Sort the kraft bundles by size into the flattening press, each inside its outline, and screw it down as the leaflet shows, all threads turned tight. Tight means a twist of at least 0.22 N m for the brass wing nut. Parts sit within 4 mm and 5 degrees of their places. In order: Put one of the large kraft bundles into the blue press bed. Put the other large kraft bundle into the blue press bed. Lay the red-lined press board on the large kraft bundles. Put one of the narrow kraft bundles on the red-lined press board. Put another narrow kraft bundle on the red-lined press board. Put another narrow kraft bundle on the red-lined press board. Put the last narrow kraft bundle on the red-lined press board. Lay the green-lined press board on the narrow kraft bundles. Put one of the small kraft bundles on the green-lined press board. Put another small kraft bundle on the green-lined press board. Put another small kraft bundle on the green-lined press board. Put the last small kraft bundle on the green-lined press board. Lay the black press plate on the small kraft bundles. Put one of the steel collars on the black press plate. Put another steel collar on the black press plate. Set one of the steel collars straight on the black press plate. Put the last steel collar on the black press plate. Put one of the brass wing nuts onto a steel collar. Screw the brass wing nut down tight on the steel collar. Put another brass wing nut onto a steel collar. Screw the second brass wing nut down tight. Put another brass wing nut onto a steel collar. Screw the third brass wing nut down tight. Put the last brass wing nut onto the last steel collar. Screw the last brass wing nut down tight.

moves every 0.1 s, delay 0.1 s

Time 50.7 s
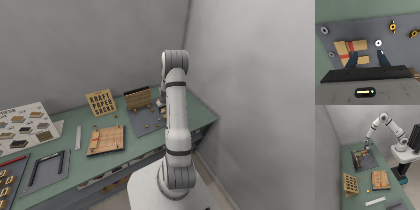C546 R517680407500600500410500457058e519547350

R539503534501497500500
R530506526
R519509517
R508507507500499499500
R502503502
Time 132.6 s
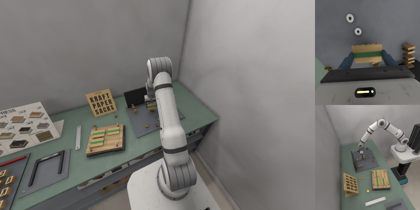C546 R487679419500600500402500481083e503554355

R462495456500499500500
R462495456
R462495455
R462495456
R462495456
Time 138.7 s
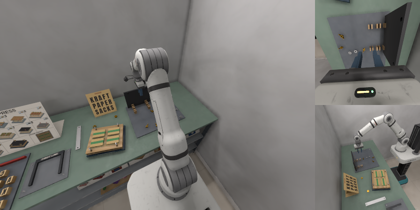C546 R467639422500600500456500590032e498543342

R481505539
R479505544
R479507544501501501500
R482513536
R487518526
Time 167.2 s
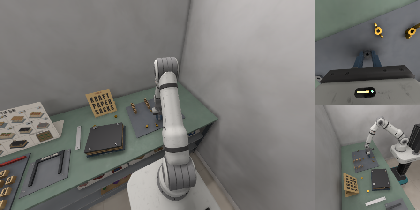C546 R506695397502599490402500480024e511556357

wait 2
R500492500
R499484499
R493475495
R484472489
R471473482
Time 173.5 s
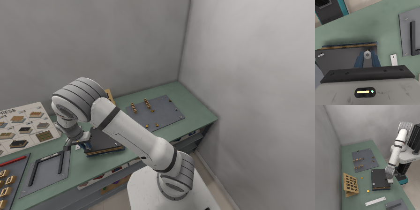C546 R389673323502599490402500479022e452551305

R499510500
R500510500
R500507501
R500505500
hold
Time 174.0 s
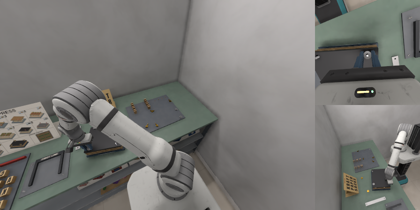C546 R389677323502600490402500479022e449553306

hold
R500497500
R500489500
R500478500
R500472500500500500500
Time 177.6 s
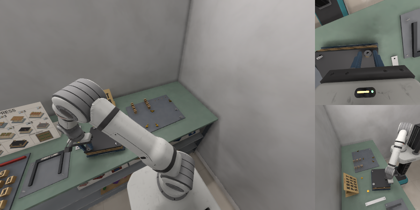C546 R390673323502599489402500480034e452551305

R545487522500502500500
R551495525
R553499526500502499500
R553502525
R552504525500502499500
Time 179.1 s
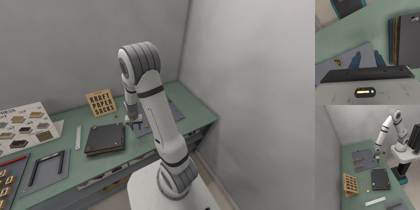C546 R465673359501599489401500487042e491535326

R553506526
R553506526501501500500
R552506526501501500500
R552506526500502499500
R552506527500502499500
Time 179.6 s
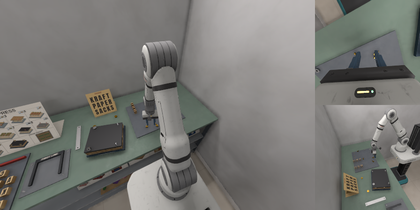C546 R494676373500599489400499490042e508537337

R552506527
R553506527501501499500
R553506526500501499500
R552506527500502499500
R552506527
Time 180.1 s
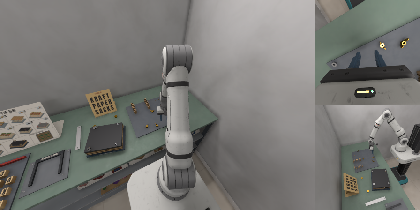C546 R518679385501599489400500493042e520541343

R553506526
R553506526501501500500
R551506526500502500500
R547508524500502499500
R536510518
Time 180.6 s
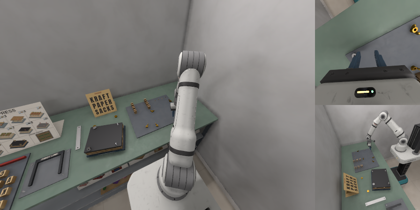C546 R545682398500599489400499495042e535548350

R523512511501501499500
R510508506
R503504502
R500500501500500500500
hold
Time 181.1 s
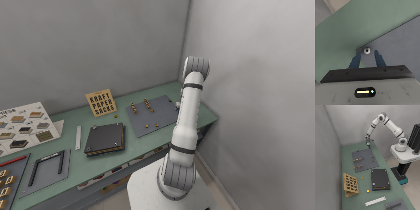C546 R556686403501599490400500497042e541554354

hold
R501511499
R502521499
R502524500
R501517501
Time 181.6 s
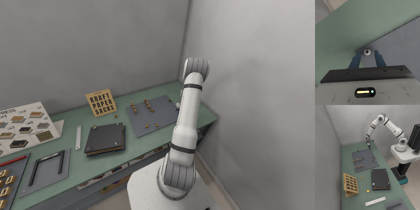C546 R556690403500599489400500497042e542557357

R500509500
R500503500
hold
R500500500500500500475
hold
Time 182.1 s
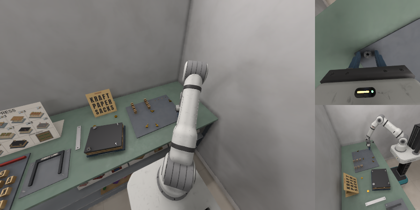C546 R556695403501599489400500497042e543560359

hold
hold
hold
hold
hold
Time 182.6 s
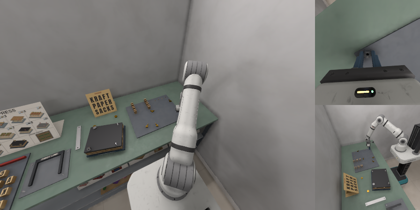C546 R556695404501599489400500497023e543560359

hold
R500492499
R498484499
R488479497500499500500
R476479494
R461482491500498500500
R451484489500498500500
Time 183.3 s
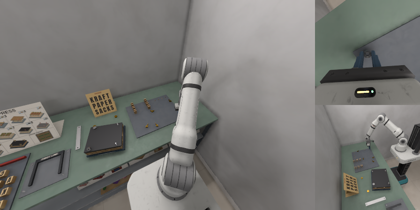C546 R552688402501599489400500496023e539555355

R445486487500498500500
R444487487500498500500
R444489487500497501500
R445491487
R445491487499498501500
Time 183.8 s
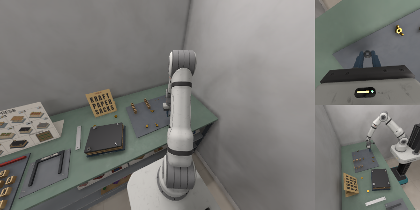C546 R525681396502599490400501492023e523546349

R444491487499498500500
R443491487500498500500
R444491487500498501500
R445491487500498501500
R444491487500498501500
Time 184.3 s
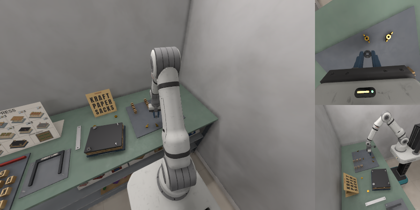C546 R497677390502599490401501488023e508542344

R444491487500498500500
R444491487500498500500
R444491488500498501500
R444491487500498501500
R444491487500498501500
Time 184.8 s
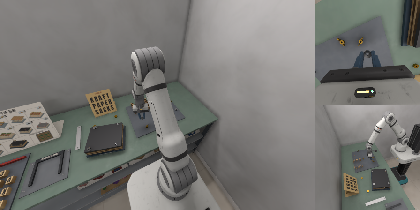C546 R468672383502599490401501485023e493541337

R444491487499497500500
R444491488
R444492488500498501500
R446492488500498501500
R449492488500498501500
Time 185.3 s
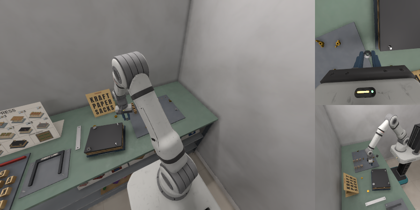C546 R440668377503599490402501481023e480544332

R459495491
R471499493500499500500
R486501496500499500500
hold
hold
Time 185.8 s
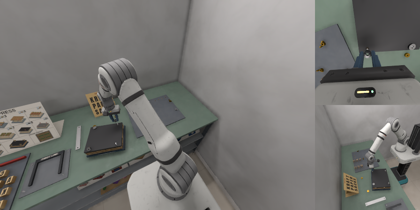C546 R422666372503599490402501478023e471547329

hold
R502508502
R502516503
R503520503
R501518502
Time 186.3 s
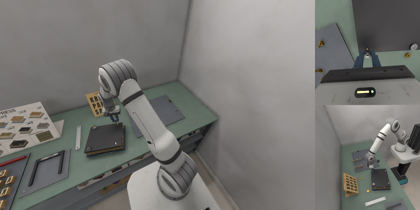C546 R422669373503599490402500478023e470549330

R501514500
R500512500
R500510500
R500510500
R500510500
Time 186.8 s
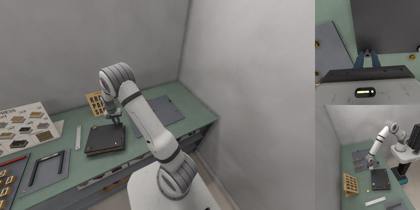C546 R422676374502599490402500478022e468552333

R500506501
R500504501
hold
hold
R500491501
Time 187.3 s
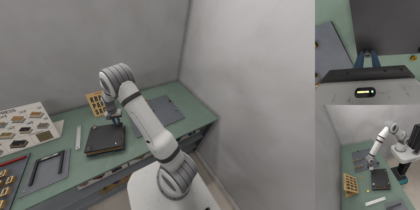C546 R422677373502599490402500478022e467553333

R500478501
R500469501
R500472500
R500483500
hold
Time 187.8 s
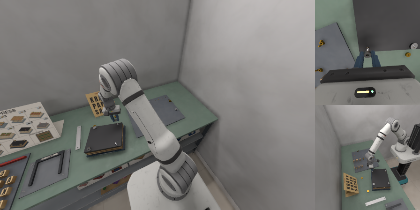C546 R422667374502599490402500478022e471548330

hold
hold
R500500499506500502500
R500501499512500503500
R501500498516500504500
R501501499518500504500
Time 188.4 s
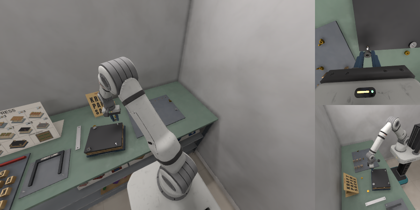C546 R422666373501600497402500479022e472545327

R501501500518500504500
R500501499517499504500
R500500499514499503500
R499500499510500502500
hold
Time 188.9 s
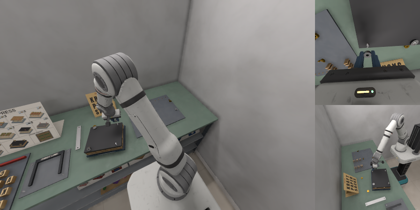C546 R423667373494596526403500478022e473540319

hold
hold
R501508500
R500516499
R500519499
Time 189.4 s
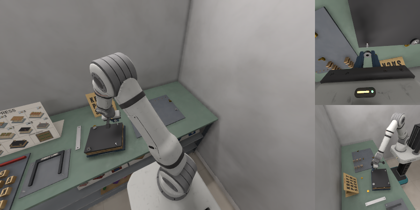C546 R422668373493595530402500478022e472540319

R500516500
R501513500
R500510500
R500509500
R501509499
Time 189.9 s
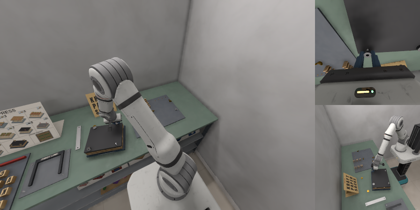C546 R422676373493595530402500478022e469544322

hold
hold
hold
R500500499500500500512
hold
hold
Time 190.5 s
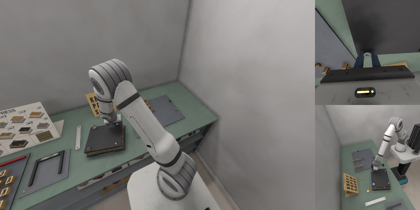C546 R423678373493595530402500478022e468545322

hold
hold
hold
R500492500
R499485498
R495481491502500501500
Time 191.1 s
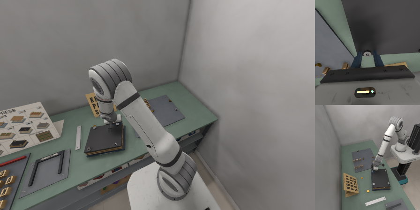C546 R423677373494595530402500478034e468545322

R490483481504500501508
R482487469506500501500
R476491459508500501500
R473494454508500502500
R473496453507500502500
